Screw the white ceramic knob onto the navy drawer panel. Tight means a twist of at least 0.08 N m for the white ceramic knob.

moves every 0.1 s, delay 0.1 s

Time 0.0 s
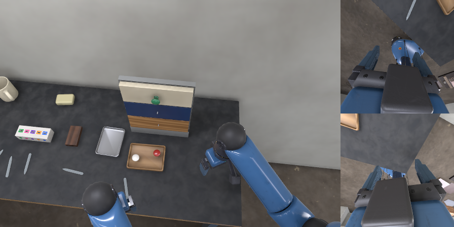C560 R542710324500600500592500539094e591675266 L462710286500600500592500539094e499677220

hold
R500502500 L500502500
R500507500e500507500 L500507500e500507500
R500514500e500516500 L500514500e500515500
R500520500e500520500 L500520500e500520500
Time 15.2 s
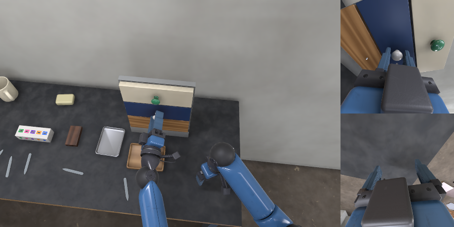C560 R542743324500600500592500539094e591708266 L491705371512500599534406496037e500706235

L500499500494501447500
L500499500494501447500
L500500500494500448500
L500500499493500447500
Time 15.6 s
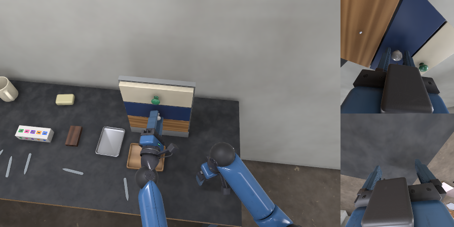C560 R542743324500600500592500539094e591708266 L491705371512500599455411505037e500706235

L501500499493500447500
L500499500494500447500
L500499500494500447500
L500500500494500448500
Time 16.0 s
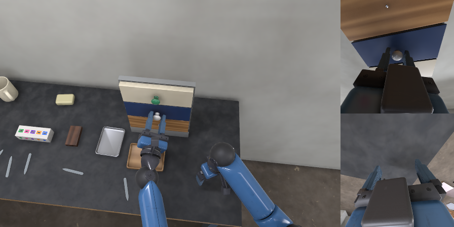C560 R542743324500600500592500539094e591708266 L491705371512500599405473512037e500706235

L500500500494500447500
L500500500493500447500
L500499500493500447500
L500499500494500451489
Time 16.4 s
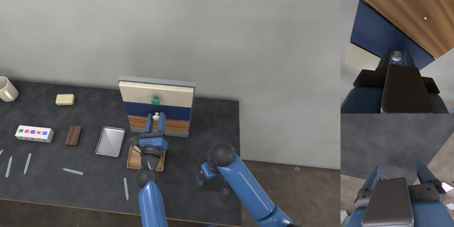C560 R542743324500600500592500539094e591708266 L491705371512500599415552510037e500706235

L500500499496500468500
L500500499499500491500
L500499500503500520500
L500499500505500542500
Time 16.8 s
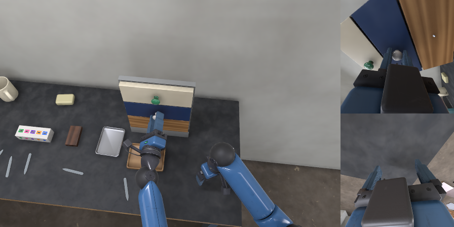C560 R542743324500600500592500539094e591708266 L491705371512500599436576508029e500706234

L500499500506500552500
L500499500507500553496
L500499500507500553500
L500499500507500554500
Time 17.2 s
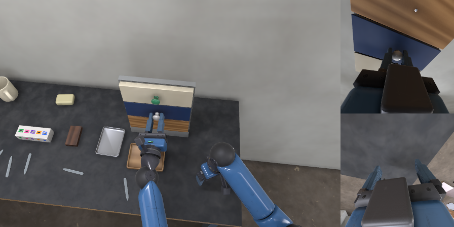C560 R542743324500600500592500539094e591708266 L491705371512500599401508512029e500706234

L500499500507500554500
L500499500507500553500
L500499500506500553500
L500499500506500554500
